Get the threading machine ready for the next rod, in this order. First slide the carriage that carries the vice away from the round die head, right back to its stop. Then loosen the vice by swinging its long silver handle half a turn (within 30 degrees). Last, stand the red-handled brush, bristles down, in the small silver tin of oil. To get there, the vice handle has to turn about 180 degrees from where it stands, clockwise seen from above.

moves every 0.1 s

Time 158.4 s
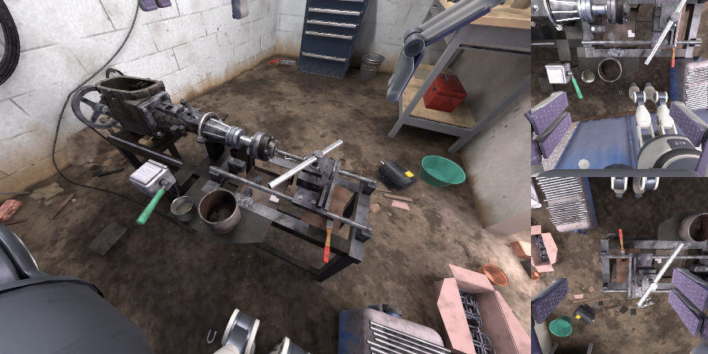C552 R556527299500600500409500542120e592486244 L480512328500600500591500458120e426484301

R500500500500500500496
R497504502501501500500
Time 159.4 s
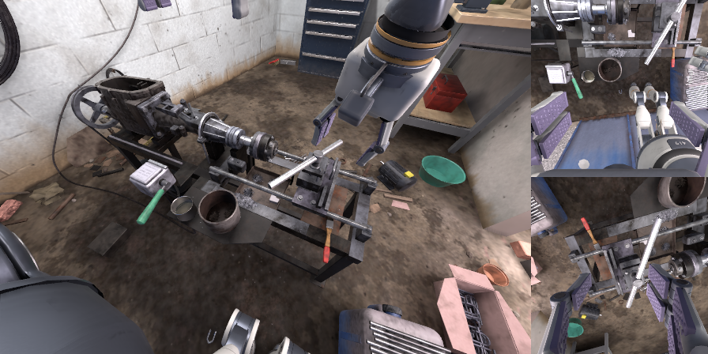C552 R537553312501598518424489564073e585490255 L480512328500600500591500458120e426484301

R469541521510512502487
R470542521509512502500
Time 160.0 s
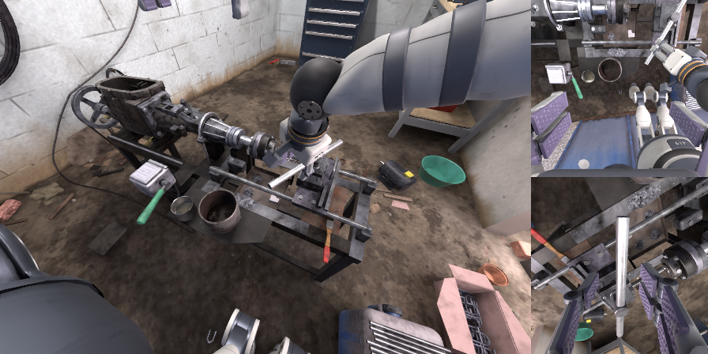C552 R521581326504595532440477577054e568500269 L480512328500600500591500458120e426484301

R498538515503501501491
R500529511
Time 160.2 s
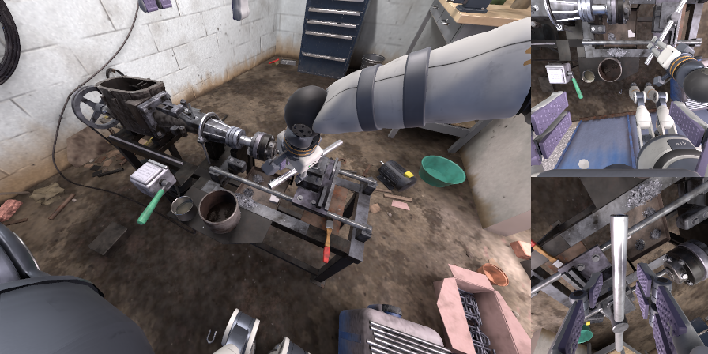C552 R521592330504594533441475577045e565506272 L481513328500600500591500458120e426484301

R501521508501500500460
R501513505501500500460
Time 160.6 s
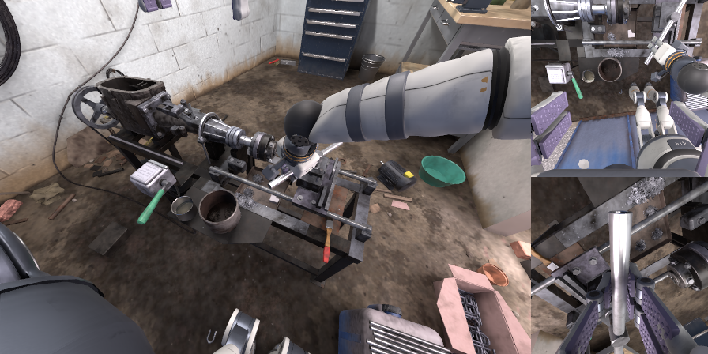C552 R521596331504594534441475577016e564510274 L481512329500600500591500458120e426484302

R501502501500500500500
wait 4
R507502498
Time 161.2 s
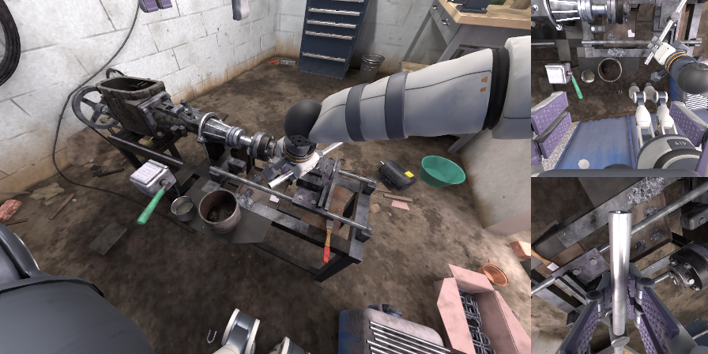C552 R521596331504594534441475577016e564510274 L481513329500600500591500458120e426484302

R514502494
R528501488
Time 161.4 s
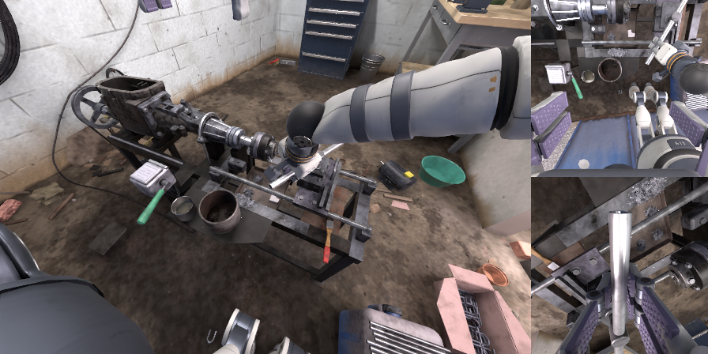C552 R522596330503594534441475577016e566509273 L481513329500600500591500458120e426484301

R539501482
R543500480
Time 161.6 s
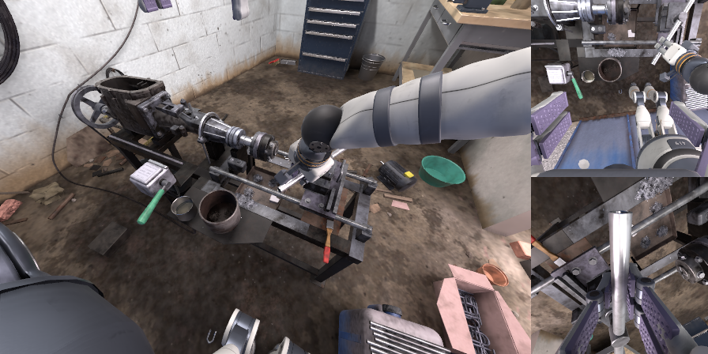C552 R527596328503594534441474576016e572507270 L481513328500600500591500458120e426484301

R540500481
R530500486
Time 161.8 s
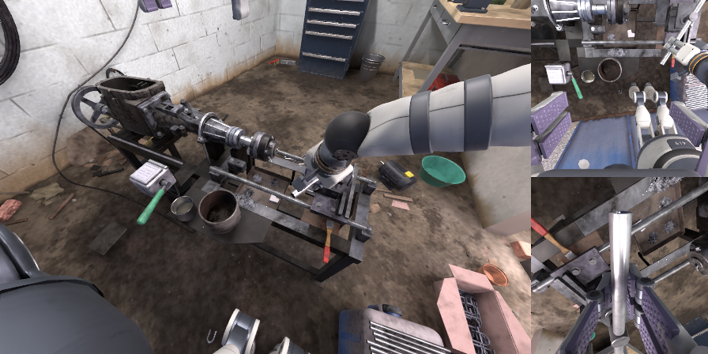C552 R537596323503594535441474576016e579505267 L481513328500600500591500458120e426484301

R522500490
R516500492
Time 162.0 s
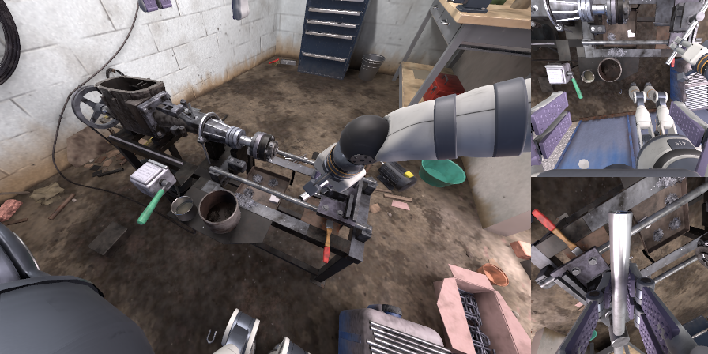C552 R541596322503594534441474576016e582504265 L481513328500600500591500458120e426484301

R514500493
hold
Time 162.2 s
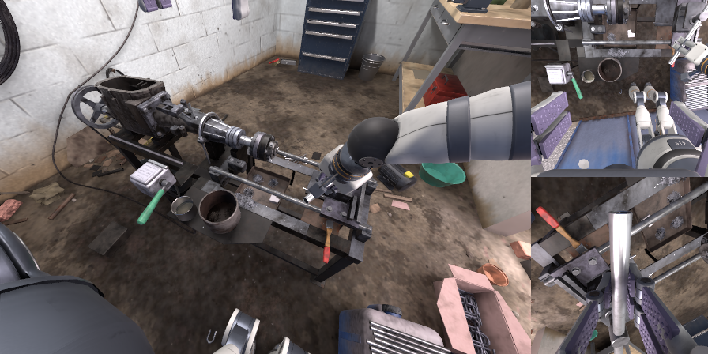C552 R543596321503594534441474576016e584504264 L481513328500600500591500458120e426484301

hold
hold
hold
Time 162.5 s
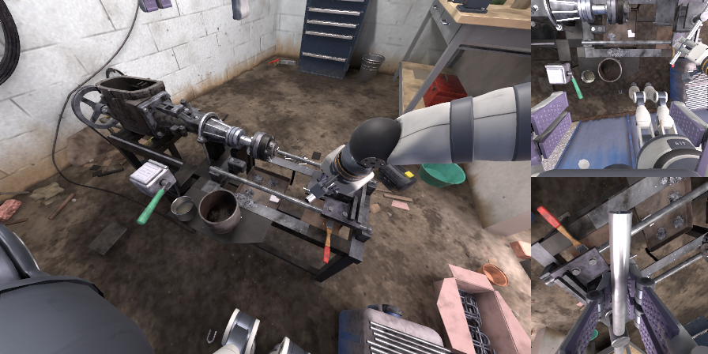C552 R544596320503594534441474576016e584504264 L481513328500600500591500458120e426484301

R500500504500507502500
R495500511500515505500
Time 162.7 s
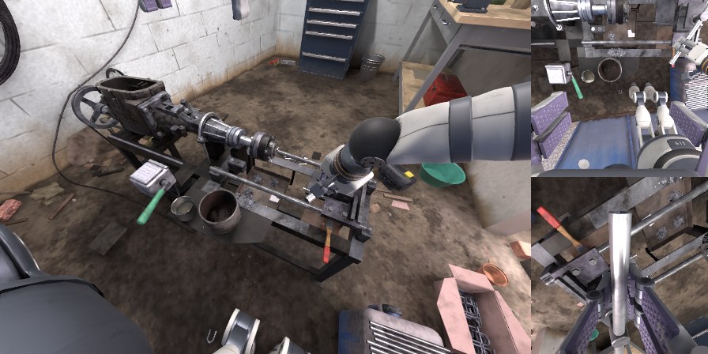C552 R543596321504594534443474578016e583504265 L481513329500600500591500458120e426484301

R491500520501524509500
R491501526502529512500
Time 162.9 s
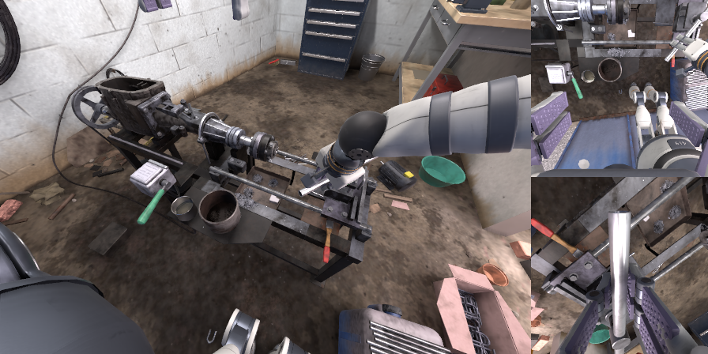C552 R541596325505594533458472586017e580506267 L481513328500600500591500458120e426484301

R494501530503531513500
R497501531503532513500
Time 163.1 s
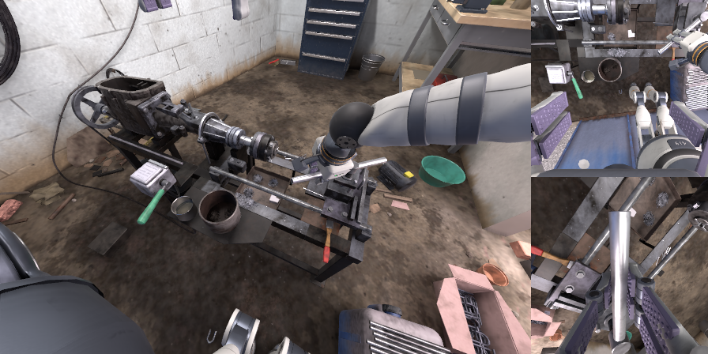C552 R539596331504594533480468593017e577509269 L481513328500600500591500458120e426484301

R502501531503532512500
R506501531503531512500
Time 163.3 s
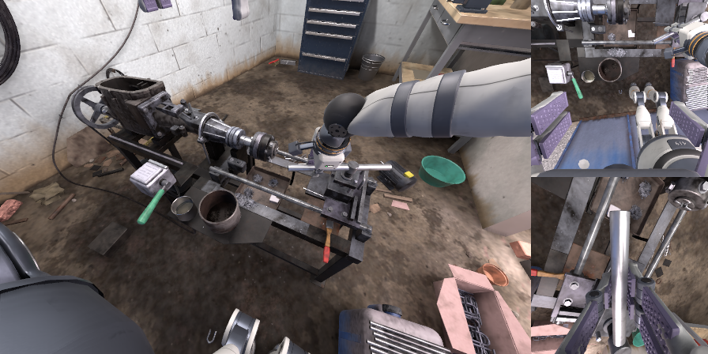C552 R538596337505594533504467594017e574512271 L481513328500600500591500458120e426484301

R510501531503531513500
R513501529503532512500
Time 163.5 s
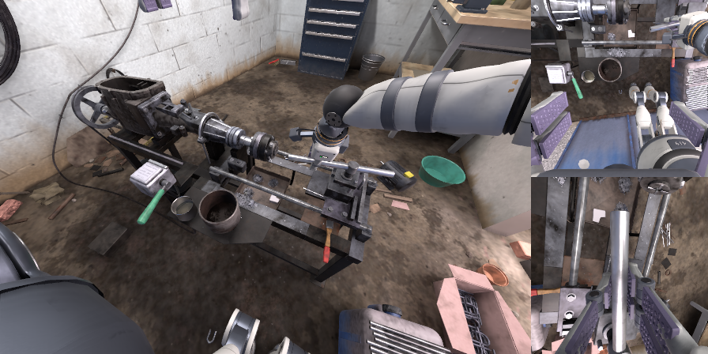C552 R539596344504594533528468591017e572516273 L481513328500600500591500458120e426484301

R517501528503532512500
R520501525503531511500
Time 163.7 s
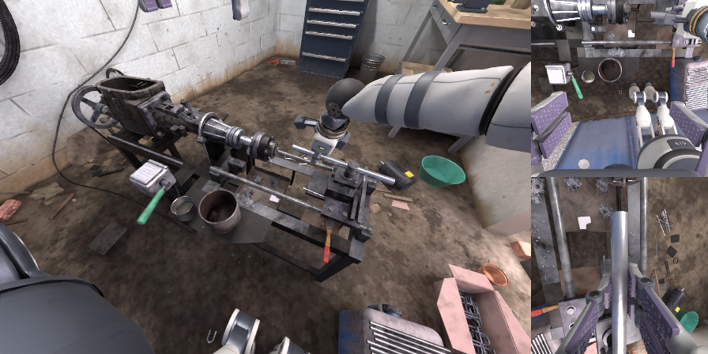C552 R542596350504595532550471581017e570520274 L481513328500600500591500458120e426484301

R523501522503531511500
R525501519503532511500
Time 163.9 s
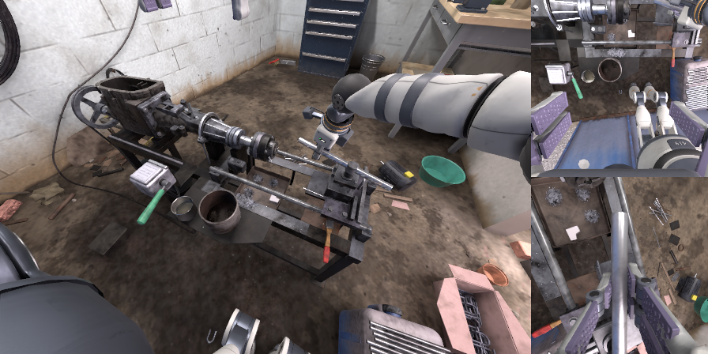C552 R546596355503595532569475568016e568524275 L481513328500600500591500458120e426484301

R528500516503532510500
R529500513503532510500
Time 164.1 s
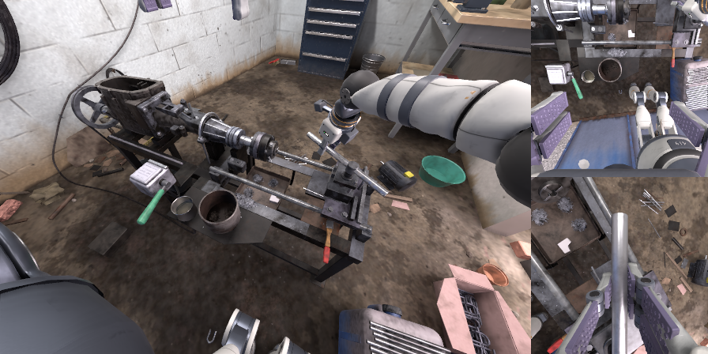C552 R551596358503595532585481549016e566527276 L481513328500600500591500458120e426484301

R529500509503531510500
R530500506503531510500
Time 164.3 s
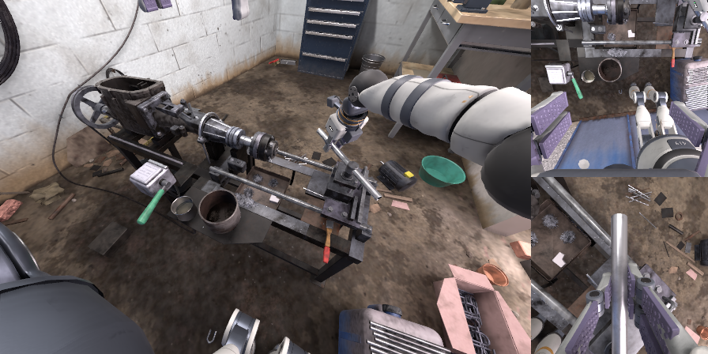C552 R557597361503594534595487528016e566530276 L481513328500600500591500458120e426484301

R530499503502530511500
R530499500501530512500
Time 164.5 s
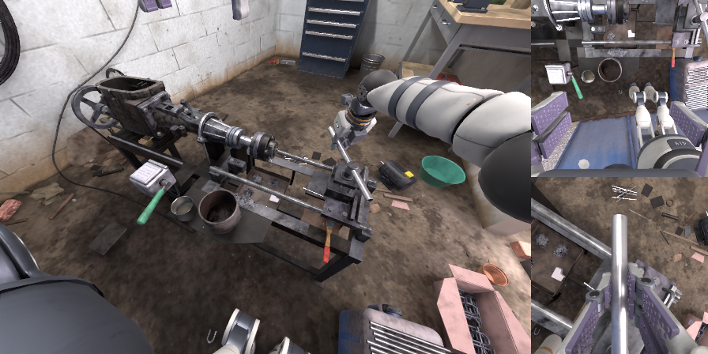C552 R563597362504594534600493505016e567531276 L481513328500600500591500458120e426484301

R530499496501530512500
R529499493501529511500
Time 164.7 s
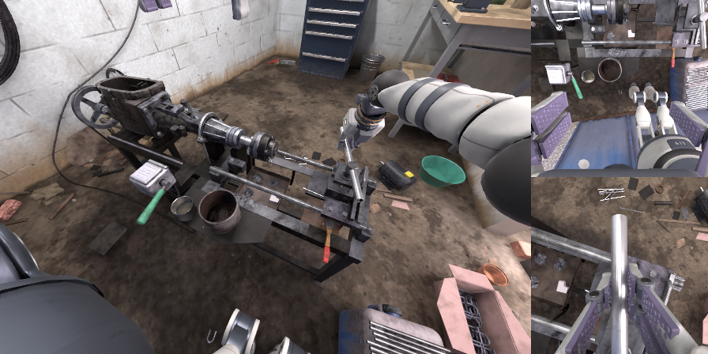C552 R569597362504594534598502482017e569531275 L481513328500600500591500458120e426484301

R528498490501529512500
R528498487501529512500
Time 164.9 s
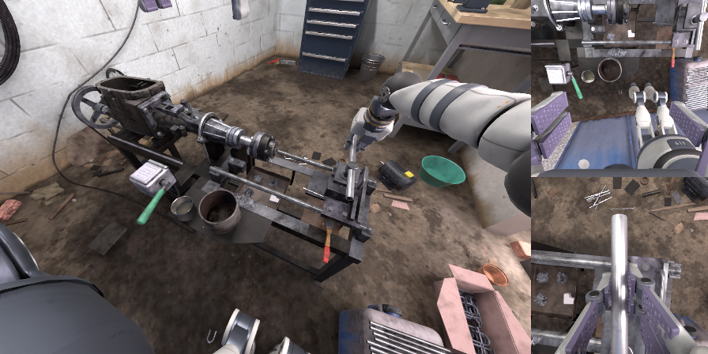C552 R574597360505594534592510461016e574530274 L481513328500600500591500458120e426484301

R527498484501529512500e528484488
R525498482501528512500
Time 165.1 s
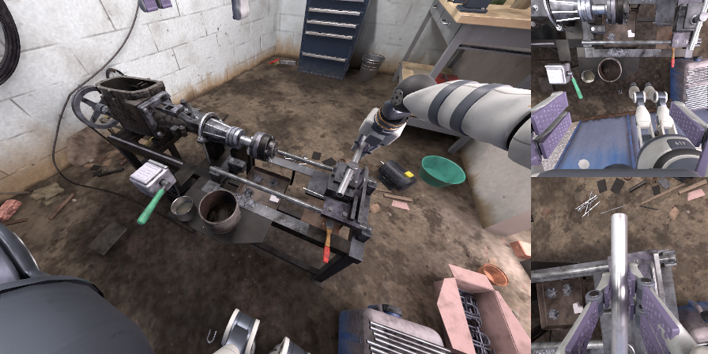C552 R579597357505594534579517442017e579527272 L481513328500600500591500458120e426484301

R520498483501523510500
R515498485500517508540
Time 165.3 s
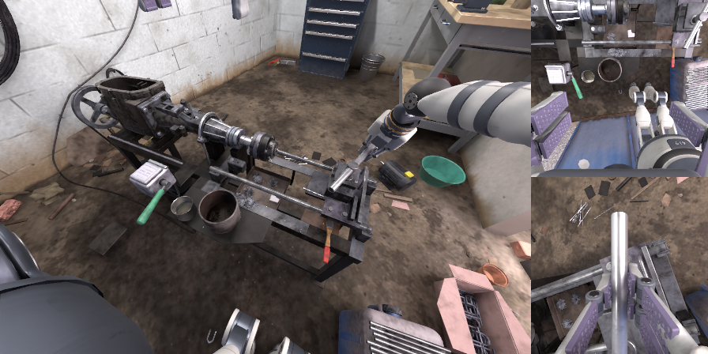C552 R583597354505594534565523428017e584524269 L480512328500600500591500458120e426484301

R510498491500509505540
R506498496500502502540
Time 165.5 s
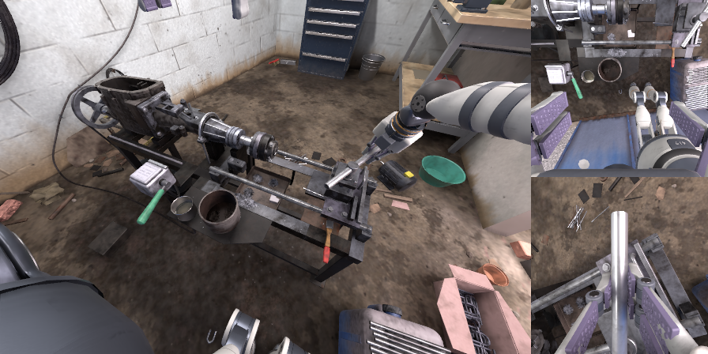C552 R585597352504594534558526422017e586523268 L481512328500600500591500458120e426484301

R504498498500499500540
R504498499500498500540
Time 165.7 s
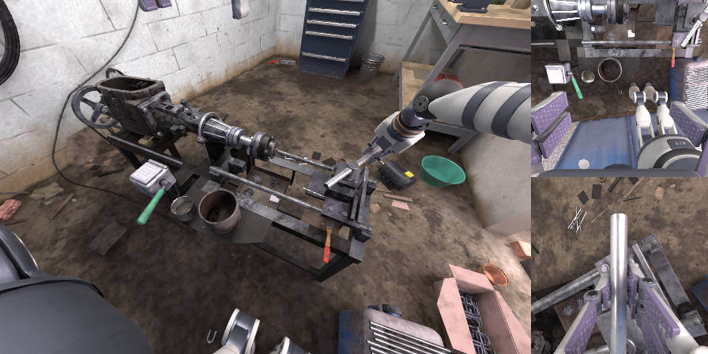C552 R586597352504594534557526422028e587522268 L481512328500600500591500458120e426484301

R500499499500498500532
hold
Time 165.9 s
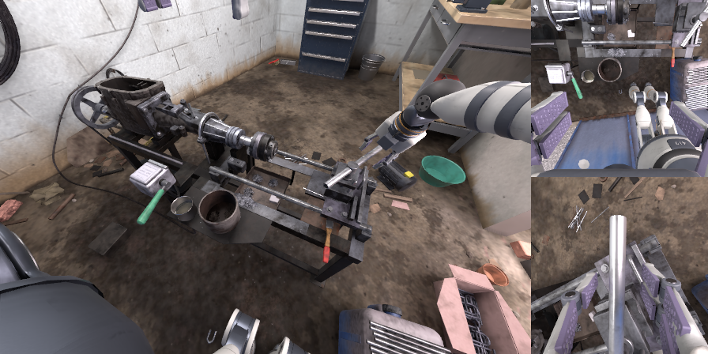C552 R586597352504594534558526423057e587522268 L480512328500600500591500458120e426484301

hold
hold
